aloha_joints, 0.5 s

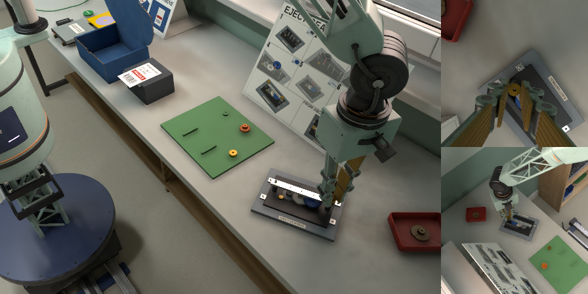R joints -33 59 76 0 45 53, 824 516 80, 0 0 -100, -33 -94 0, 20. Torso joints 159. Camera 1051 0 757, -53 44 -72, 64 77 0
[-0.578, 1.037, 1.320, -0.005, 0.784, 0.920, 0.11, 0.159]

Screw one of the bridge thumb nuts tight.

[-0.577, 1.037, 1.319, 0.002, 0.786, 1.725, 0.08, 0.159]
